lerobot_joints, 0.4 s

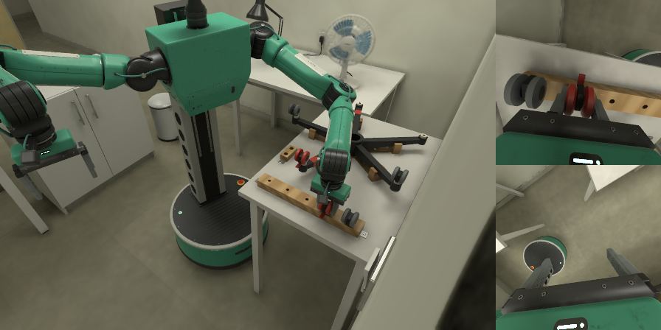R joints 15 109 -7 108 110 -93 15, 423 -557 344, 0 0 -100, 0 -100 0, 110. L joints 68 18 -74 72 -114 94 160, 678 84 55, -2 5 -100, -95 -32 0, 41. Torso joints 622. Base. Camera 1083 -469 820, -64 40 -66, 56 83 -4
{"right_j1.pos": 15.2, "right_j2.pos": 108.6, "right_j3.pos": -6.7, "right_j4.pos": 107.6, "right_j5.pos": 109.9, "right_j6.pos": -93.0, "right_j7.pos": 14.5, "right_grip.pos": 100, "left_j1.pos": 68.2, "left_j2.pos": 17.6, "left_j3.pos": -74.4, "left_j4.pos": 72.1, "left_j5.pos": -113.5, "left_j6.pos": 94.1, "left_j7.pos": 159.8, "left_grip.pos": 37, "t1.pos": 622.3, "forward.pos": 0.0, "left.pos": 0.0, "turn_left.pos": 0.0}

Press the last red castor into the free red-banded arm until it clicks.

{"right_j1.pos": 15.4, "right_j2.pos": 108.6, "right_j3.pos": -6.8, "right_j4.pos": 107.6, "right_j5.pos": 109.9, "right_j6.pos": -93.0, "right_j7.pos": 14.5, "right_grip.pos": 100, "left_j1.pos": 71.1, "left_j2.pos": 18.2, "left_j3.pos": -73.0, "left_j4.pos": 74.4, "left_j5.pos": -111.4, "left_j6.pos": 98.0, "left_j7.pos": 160.9, "left_grip.pos": 27, "t1.pos": 622.4, "forward.pos": 0.0, "left.pos": -0.1, "turn_left.pos": 0.0}
